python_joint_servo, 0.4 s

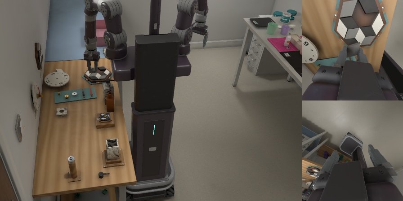R joints 43 13 8 138 0 21 0, 245 -365 276, 0 0 -100, -68 -73 0, 94. L joints 30 9 74 88 -4 9 -44, 283 321 102, -1 0 -100, -31 -95 0, 35. Torso joints 825. Base. Camera -1517 343 1336, 74 -18 -64, -19 -98 5
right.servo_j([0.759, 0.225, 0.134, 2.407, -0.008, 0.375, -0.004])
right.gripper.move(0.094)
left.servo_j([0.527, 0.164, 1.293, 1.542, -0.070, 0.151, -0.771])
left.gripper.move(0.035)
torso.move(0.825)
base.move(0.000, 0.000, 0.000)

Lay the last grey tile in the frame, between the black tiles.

right.servo_j([0.760, 0.232, 0.121, 2.415, -0.006, 0.375, -0.007])
left.servo_j([0.248, 0.355, 1.279, 1.302, 0.008, 0.213, -0.771])
left.gripper.move(0.027)
